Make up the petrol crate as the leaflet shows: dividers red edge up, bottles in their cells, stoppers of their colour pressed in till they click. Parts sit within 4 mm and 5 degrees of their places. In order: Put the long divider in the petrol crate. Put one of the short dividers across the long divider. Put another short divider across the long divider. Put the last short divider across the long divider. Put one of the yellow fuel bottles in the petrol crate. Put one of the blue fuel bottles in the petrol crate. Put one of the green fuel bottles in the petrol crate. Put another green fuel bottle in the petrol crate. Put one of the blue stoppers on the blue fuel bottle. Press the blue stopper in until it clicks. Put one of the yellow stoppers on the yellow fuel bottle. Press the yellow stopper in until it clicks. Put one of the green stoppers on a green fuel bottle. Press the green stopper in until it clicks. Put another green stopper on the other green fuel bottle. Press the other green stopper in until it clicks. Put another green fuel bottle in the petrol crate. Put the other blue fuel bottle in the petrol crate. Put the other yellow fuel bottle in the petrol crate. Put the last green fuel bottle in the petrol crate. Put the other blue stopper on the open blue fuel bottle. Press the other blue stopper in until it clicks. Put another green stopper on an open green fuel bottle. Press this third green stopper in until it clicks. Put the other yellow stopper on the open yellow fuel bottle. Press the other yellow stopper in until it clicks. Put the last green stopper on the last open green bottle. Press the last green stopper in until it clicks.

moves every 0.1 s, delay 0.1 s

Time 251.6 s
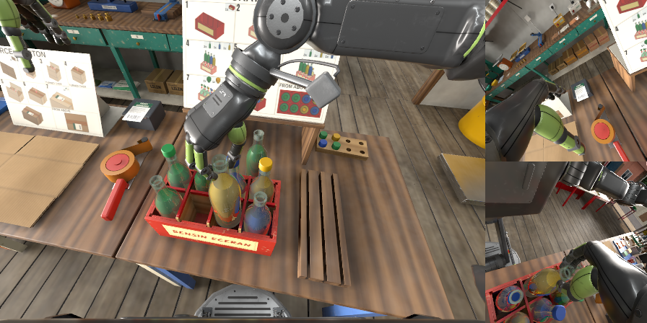C552 R489570303500600500413500450018t515529624i523564626m506561625r490543556l478542551e583525305 L404545356500600500500500400096t515512623i521394624m504394625r487393622l472396602e376538274 E500552

R502518498
R502528499
R502533500500500501500e501516504
R502534499e501517504
R502529499500500501500e500517504
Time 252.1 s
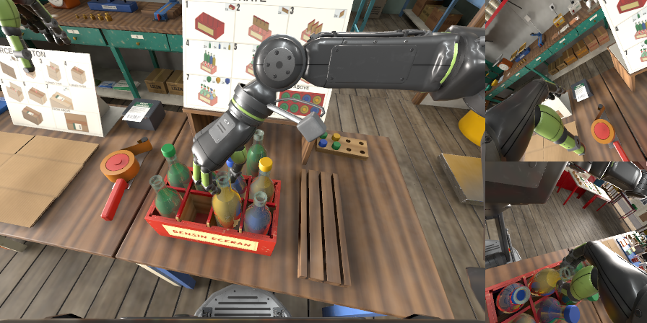C552 R490586303500600500413499450018t515530624i523564626m506561625r490543556l478542551e584533307 L404545356500600500500500400096t515512623i521394624m504394625r487393622l472396602e376538274 E500552

R502521499500500501500e499513503
R502514498e499509502
R501510498e500505501
R501509499t501517495i498487496m500495498e499504501
R501504499t500506499i499496499m500498500
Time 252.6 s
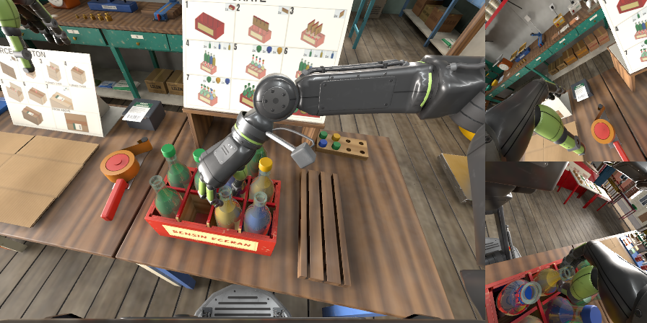C552 R490596303499600500413499450018t515529624i523564626m506561625r490543556l478542551e584538308 L404545356500600500500500400096t515512623i521394624m504394625r487393622l472396602e376538274 E500552

Rt500499500i500501500m500501500
Rt500497500i500503500m500503500
Rt500496500i500505500m500505500
Rt500491500i500510500m500512500r500498504l501498502
Rt500494500i500507500l500499503
